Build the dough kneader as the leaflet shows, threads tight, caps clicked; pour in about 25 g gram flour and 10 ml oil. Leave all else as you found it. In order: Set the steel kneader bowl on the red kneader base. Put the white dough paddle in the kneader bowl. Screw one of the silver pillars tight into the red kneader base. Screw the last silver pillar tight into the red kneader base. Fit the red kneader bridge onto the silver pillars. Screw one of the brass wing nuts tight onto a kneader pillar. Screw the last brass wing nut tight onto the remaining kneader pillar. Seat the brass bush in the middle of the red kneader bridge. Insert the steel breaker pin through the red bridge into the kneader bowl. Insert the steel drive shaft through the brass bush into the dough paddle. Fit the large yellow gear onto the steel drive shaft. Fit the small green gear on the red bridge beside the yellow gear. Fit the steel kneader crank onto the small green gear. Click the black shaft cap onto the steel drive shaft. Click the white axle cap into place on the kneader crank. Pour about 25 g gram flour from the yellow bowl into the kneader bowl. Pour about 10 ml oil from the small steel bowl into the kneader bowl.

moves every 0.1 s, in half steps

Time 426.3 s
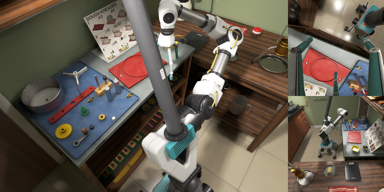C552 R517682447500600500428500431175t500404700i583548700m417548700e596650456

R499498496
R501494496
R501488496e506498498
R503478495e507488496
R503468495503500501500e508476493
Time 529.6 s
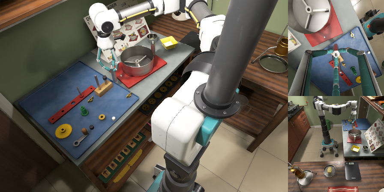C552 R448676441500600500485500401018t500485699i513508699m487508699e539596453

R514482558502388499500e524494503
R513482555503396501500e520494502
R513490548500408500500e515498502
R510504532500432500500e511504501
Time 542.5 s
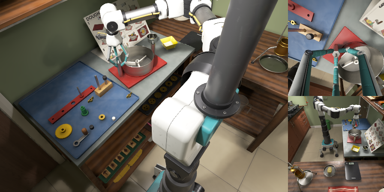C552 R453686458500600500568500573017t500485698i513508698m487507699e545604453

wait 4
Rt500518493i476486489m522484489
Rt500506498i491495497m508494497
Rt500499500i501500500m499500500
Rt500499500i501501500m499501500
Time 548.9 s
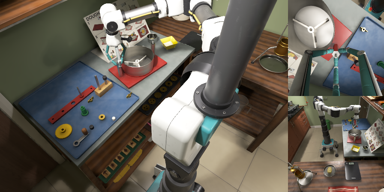C552 R453686458500600500435500424017t500485698i513507698m487507698e544601453

R501494496500654500500t500520493i476485489m523485489
R501494496500654500500t500517494i479487491m521487491
R501496496500654500500t500520493i476485489m524485489
R501496496500652500500t500523491i473483486m527483487e500502500
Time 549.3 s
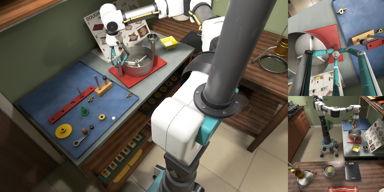C552 R453686458500600500401500513017t500485698i513508698m487507698e545602453

R501496496500652500500t500524491i471482485m528482486
R501494496500652500500
R501494496500654500500
R501494496500654500500e502506499
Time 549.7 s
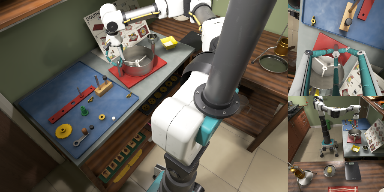C552 R453686458500600500446500584017t500485698i513508698m487508698e545602453

R501494496500654500500
R501494496500652500500
R501496496500652500500t500520492i475484487m524484488e500504500
R501496496500652500500t500516494i479486490m520487491
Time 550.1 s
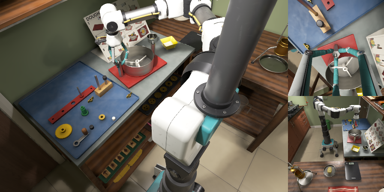C552 R453686458500600500530500595017t500485698i513508698m487508698e545603453

R501494496500654500500t500519493i476484488m523485489
R501494496500628500500t500515495i480487491m518487492
R501494496500580500500t500516495i478486490m519486491
R501494496500536500500t500519493i475485488m523484489
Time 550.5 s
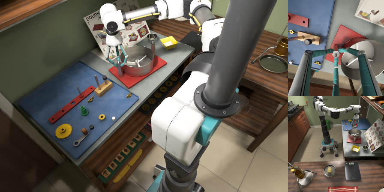C552 R453686458500600499582500557018t500485698i514507698m487508698e545604453

Rt500516495i480488491m518487492
Rt500517494i478487490m519486491
Rt500515495i480488491m517487492
Rt500512496i484490493m513490494
Rt500504499i495497498m505497498
Rt500499500i501500500m499500500
Rt500499500i501500500m499500500
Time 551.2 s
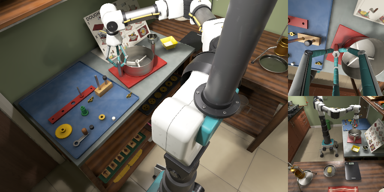C552 R453686458500600499584500555020t500483699i515508699m487508698e545604453

Rt500498500i501500500m498501500
Rt500498500i501501500m498501500
Rt500497500i503502500m497502500
hold
Rt500497500m497501500
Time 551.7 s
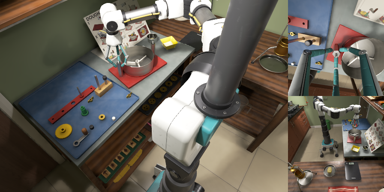C552 R453686458500600499584500555029t500479699i519510699m483511698e545604453

Ri501501500
Rt500498501m498501501
Ri501501501m498501501
R501498497500492500500
R501498497500452500500t500499500e504492501
R501498497501404502500
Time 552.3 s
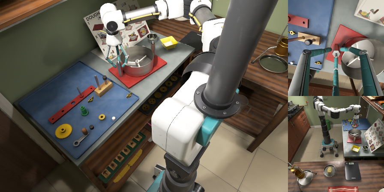C552 R453686458500600499580500560034t500477700i521512700m480512699e545604453

R499498496501368502500
R499496496501352502500e498494501
R499496496502348499500
R499496498502346499500
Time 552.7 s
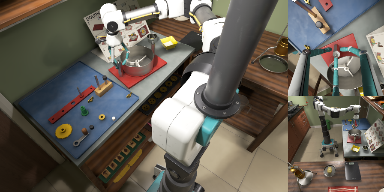C552 R453686458500600499524501597035t500476700i521512700m480512699e545603453

R501498497500346500500
R501498497500346500500e500498500
R501498497500348500500
R501498496500348500500e498490501
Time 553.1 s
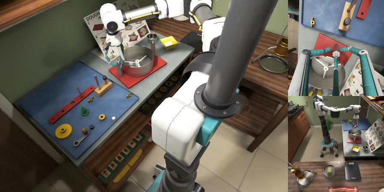C552 R453686458500600500441500581035t500476700i521512700m480512699e545602453

R501496496500348500500
R499496496500346500500
R499496498501346502500
R499498498501346502500e504496501
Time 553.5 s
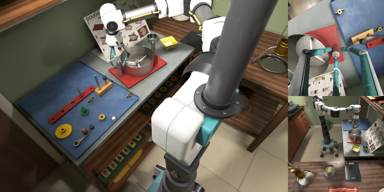C552 R453686458500600500400500506035t500476700i521512700m480512699e544602453

R501498497500346500500
R501496497500346500500
R501496496502348499500e500496500
R501498496501348502500
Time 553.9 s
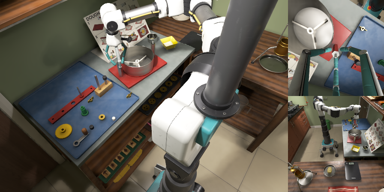C552 R453686458500600499432499427035t500476700i521512700m480512699e544601453

R501498497501348502500
R501498497500346500500e500496500
R499498498502346499500
R499496496502346499500
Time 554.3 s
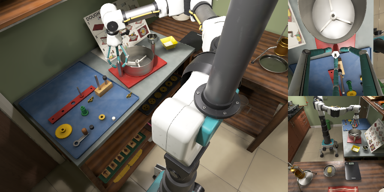C552 R453686458500600499523499403035t500476700i521512700m480512699e544600453

R499496496501346502500e498494501
R501496497500354500500
R501496497500396500500
R501498497500444500500
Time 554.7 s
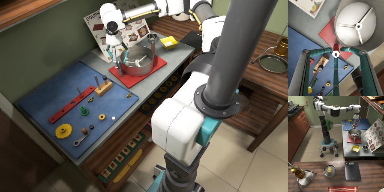C552 R453686458500600500587500450035t500476700i521512700m480512699e544599453

hold
hold
hold
hold
Rt500506500i494497500m505498500
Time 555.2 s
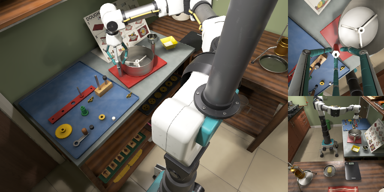C552 R453686458500600499591500458035t500476700i521512700m480512699e544599453

Rt500511500i489494500m509495500
Rt500501500i497499499m502499500
Rt500508497i490494496m510494497
Rt500518493i478487490m521488491
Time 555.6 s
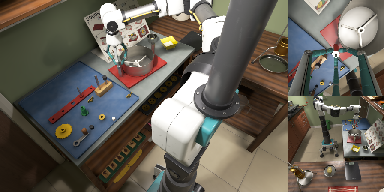C552 R453686458500600499591500458019t500483699i514508699m487508699e544599453

Rt500527489i467481483m532482484
R501496496500526500500t500519493i476486489m522487490
R501496496500572500500t500517494i477486490
R501496496500616500500m521487491e500502500
